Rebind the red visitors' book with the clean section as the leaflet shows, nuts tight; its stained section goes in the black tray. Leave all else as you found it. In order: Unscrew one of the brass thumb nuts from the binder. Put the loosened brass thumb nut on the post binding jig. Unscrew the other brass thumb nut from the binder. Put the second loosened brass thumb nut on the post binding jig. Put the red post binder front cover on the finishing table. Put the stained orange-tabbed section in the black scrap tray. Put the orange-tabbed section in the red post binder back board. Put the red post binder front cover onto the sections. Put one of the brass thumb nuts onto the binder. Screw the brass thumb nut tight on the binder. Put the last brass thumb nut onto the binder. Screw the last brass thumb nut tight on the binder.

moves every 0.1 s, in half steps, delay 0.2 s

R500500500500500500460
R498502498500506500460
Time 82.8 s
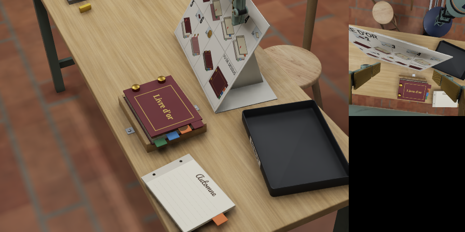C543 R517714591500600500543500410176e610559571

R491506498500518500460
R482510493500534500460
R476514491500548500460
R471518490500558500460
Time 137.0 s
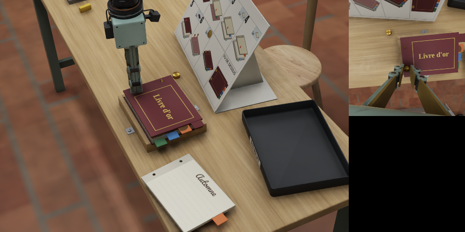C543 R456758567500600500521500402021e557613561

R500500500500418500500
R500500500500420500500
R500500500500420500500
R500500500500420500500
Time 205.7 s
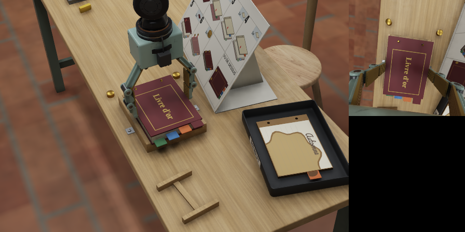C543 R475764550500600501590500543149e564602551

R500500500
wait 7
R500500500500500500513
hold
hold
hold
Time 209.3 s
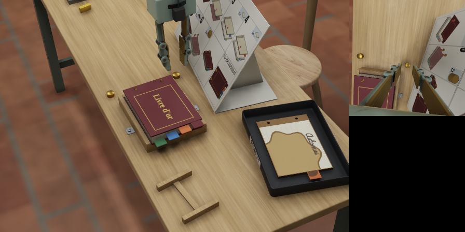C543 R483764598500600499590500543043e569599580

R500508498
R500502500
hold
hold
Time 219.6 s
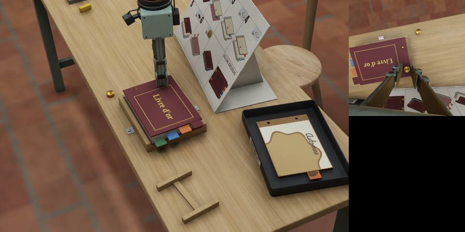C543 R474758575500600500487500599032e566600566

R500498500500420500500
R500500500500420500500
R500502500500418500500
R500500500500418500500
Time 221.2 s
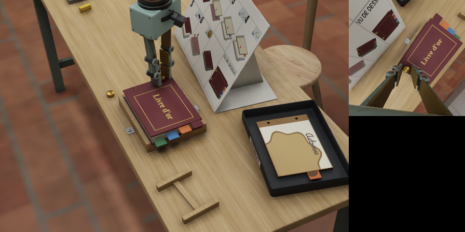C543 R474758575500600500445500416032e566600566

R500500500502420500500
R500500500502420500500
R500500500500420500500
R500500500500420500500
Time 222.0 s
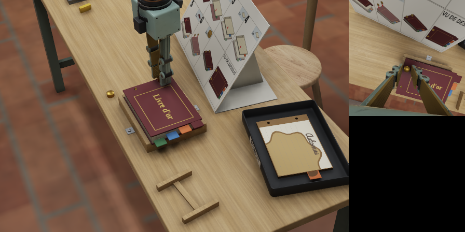C543 R474758575500600500556500417032e566600566

R500500500500418500500
R500500500500420500500
R500498500500420500500
R500498500500420500500
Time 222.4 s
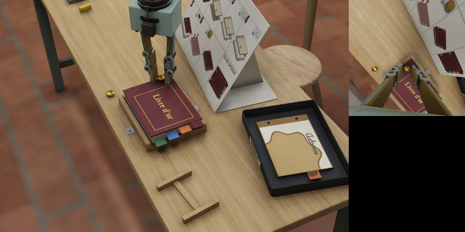C543 R474758575500600500594500466032e566600566

R500500500500420500500
R500502500500420500500
R500500500500420500500
R500498500500420500500
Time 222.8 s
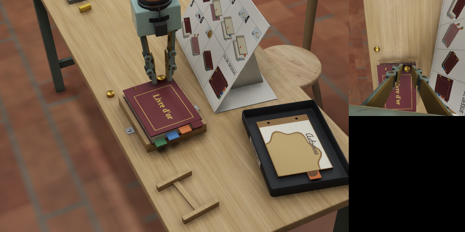C543 R474758575500600500594500534032e566600566

R500500500500420500500
R500500500500420500500
R500500500500438500500
R500500500500470500500
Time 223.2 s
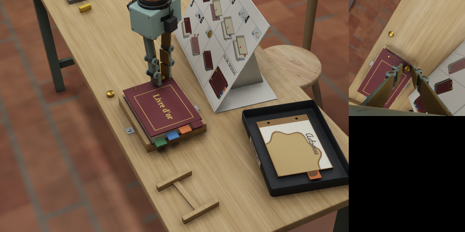C543 R474758575500600500563500578032e566600566

hold
hold
hold
R500500500500502500477
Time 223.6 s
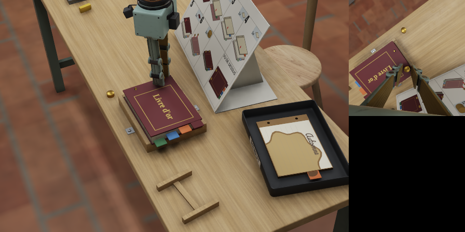C543 R474758575500600500530500595032e566600566

hold
hold
hold
hold
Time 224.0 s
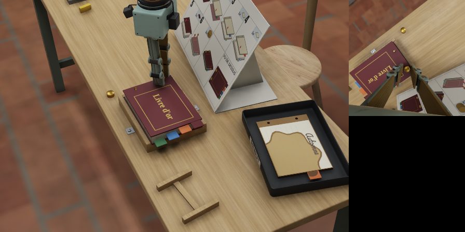C543 R474758575500600500531500595024e566600566

hold
R500500500500518500500
R500500500500552500500
R500500500500574500500
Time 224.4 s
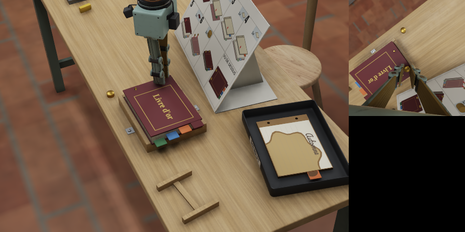C543 R474758575500600500533500595021e566600566

R500500500500580500500
R500500500500580500500
R500500500500580500500
R500500500500580500500
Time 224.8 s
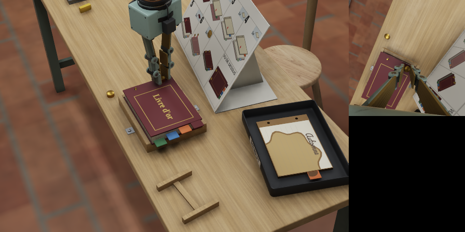C543 R474758575500600500572500569021e566600566

R500500500500582500500
R500500500500582500500
R500500500500580500500
R500500500500580500500
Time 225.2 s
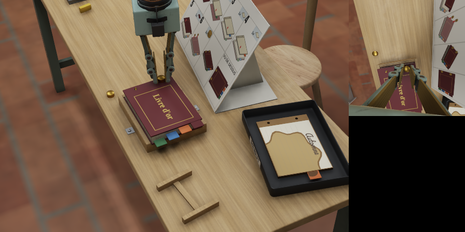C543 R474758575500600500600500505021e566600566

R500500500500580500500
R500500500500580500500
R500500500500582500500
R500500500500582500500
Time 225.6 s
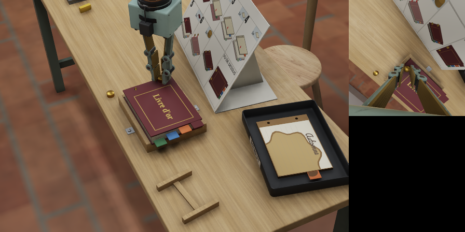C543 R474758575500600500588500453021e566600566

R500500500500580500500
R500500500500580500500
R500500500500580500500
R500500500500580500500
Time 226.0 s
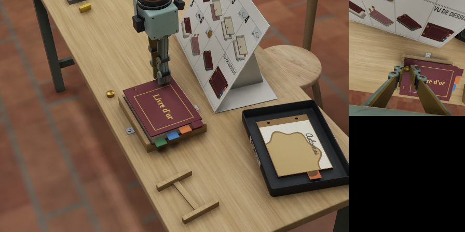C543 R474758575500600500537500407021e566600566

R500500500500580500500
R500500500500580500500
R500500500500582500500
R500500500500582500500
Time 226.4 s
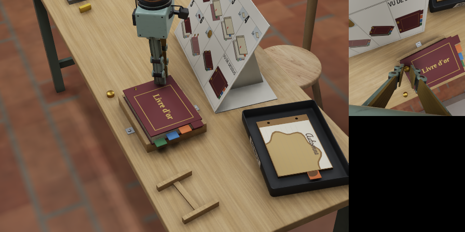C543 R474758575500600500476500403021e566600566

R500500500500580500500
R500500500500580500500
R500500500500580500500
R500500500500582500500
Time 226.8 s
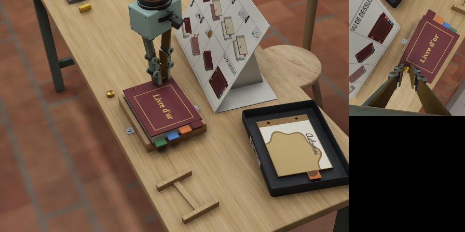C543 R474758575500600500424500435021e566600566

R500500500500582500500
R500500500500580500500
R500500500500580500500
R500500500500580500500
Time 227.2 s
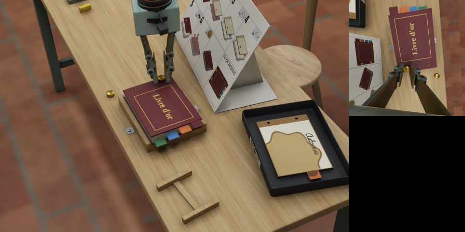C543 R474758575500600500400500493021e566600566

R500500500500580500500
R500500500500580500500
R500500500500580500500
R500500500500582500500
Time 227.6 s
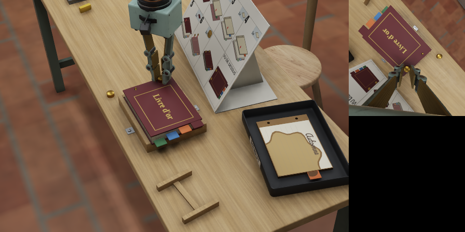C543 R474758575500600500411500545021e566600566

R500500500500582500500
R500500500500580500500
R500500500500574500500
R500500500500546500500
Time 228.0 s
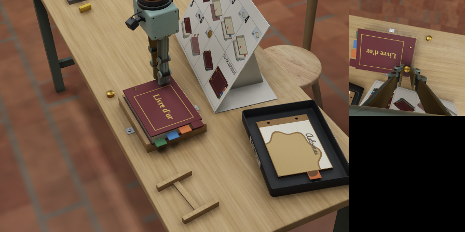C543 R474758575500600500462500592021e566600566

hold
R500500500500502500500
hold
hold
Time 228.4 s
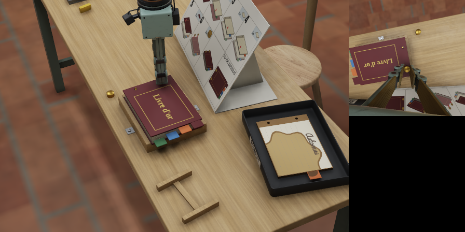C543 R474758575500600500489500599021e566600566

R500500500500500500511
hold
hold
hold
R500500500500494500500
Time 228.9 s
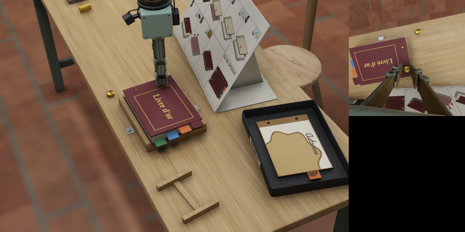C543 R474758575500600500489500599033e566600566

R500500500500464500500
R500500500500434500500
R500500500500422500500
R500500500500420500500
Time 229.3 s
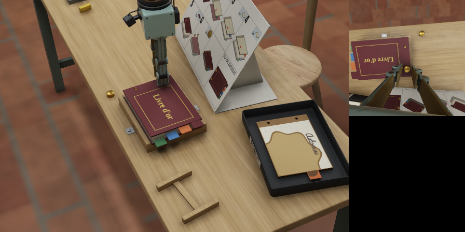C543 R474758575500600500478500597033e566600566

R500500500500418500500
R500500500500418500500
R500500500500420500500
R500500500500420500500
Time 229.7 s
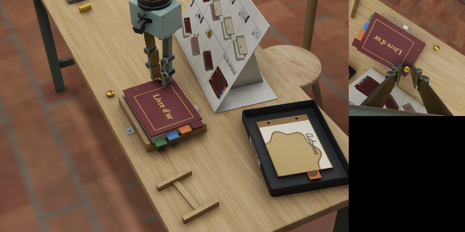C543 R474758575500600500420500560033e566600566

R500500500500420500500
R500500500500420500500
R500500500500418500500
R500500500500418500500
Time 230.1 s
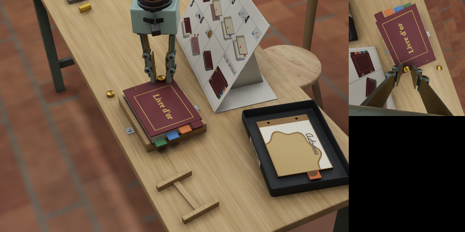C543 R474758575500600500400500503033e566600566

R500500500500420500500
R500500500500420500500
R500500500500420500500
R500500500500420500500
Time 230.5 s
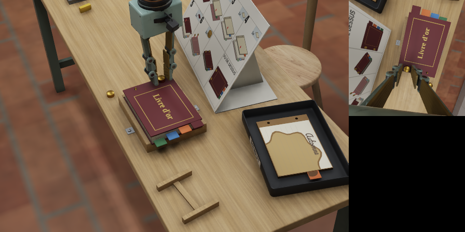C543 R474758575500600500418500443033e566600566

R500500500500420500500
R500500500500420500500
R500500500500420500500
R500500500500420500500
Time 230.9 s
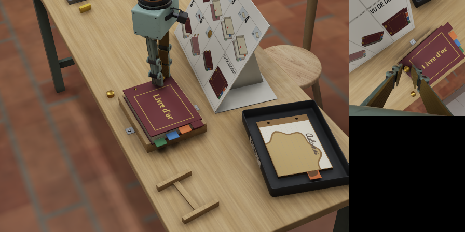C543 R474758575500600500466500406033e566600566

R500500500502418500500
R500500500502418500500
R500500500500420500500
R500500500500420500500
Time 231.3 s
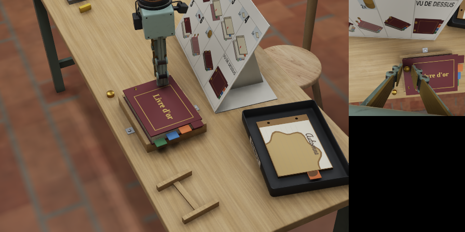C543 R474758575500600500528500404033e566600566

R500500500500420500500
R500500500500420500500
R500500502500420500500
R500500500500420500500
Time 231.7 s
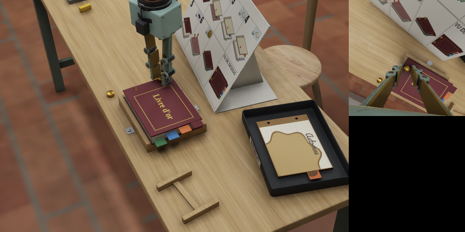C543 R474758575500600500579500438033e566600566

R500500500500420500500
R500500500500418500500
R500500500500418500500
R500500500500420500500
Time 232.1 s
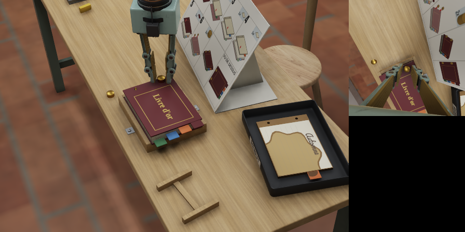C543 R474758575500600500600500496033e566600566

R500500500500420500500
R500500500500420500500
R500500500500420500500
R500500500500420500500
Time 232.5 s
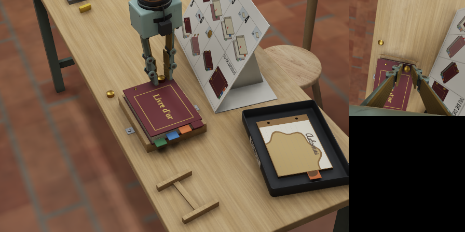C543 R474758575500600500587500549033e566600566

R500500500500420500500
R500500500500438500500
R500500500500470500500
hold
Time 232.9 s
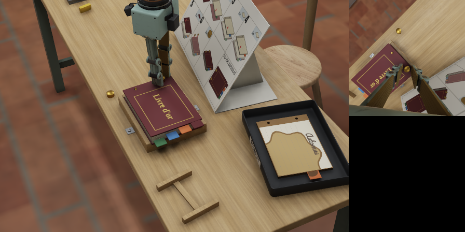C543 R474758575500600500543500590033e566600566

hold
R500500500500502500477
hold
hold
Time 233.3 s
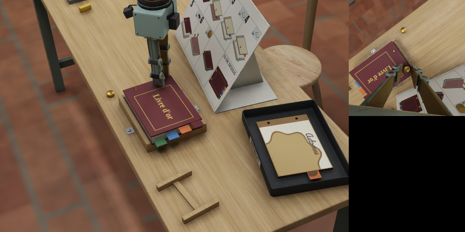C543 R474758575500600500530500595033e566600566

hold
hold
hold
R500500500500506500500
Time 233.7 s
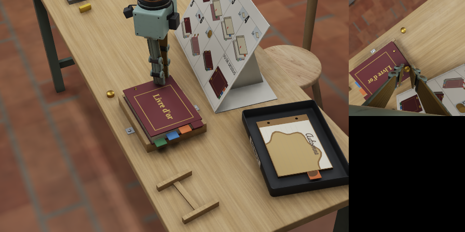C543 R474758575500600500531500595022e566600566

R500500500500534500500
R500500500500566500500
R500500500500580500500
R500500500500580500500
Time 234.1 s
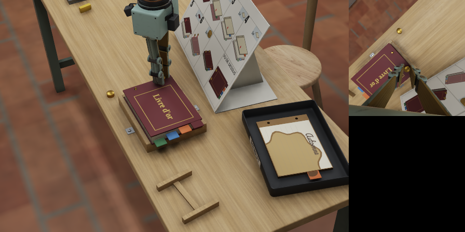C543 R474758575500600500541500591022e566600566

R500500500500580500500
R500500500500580500500
R500500500500580500500
R500500500500582500500
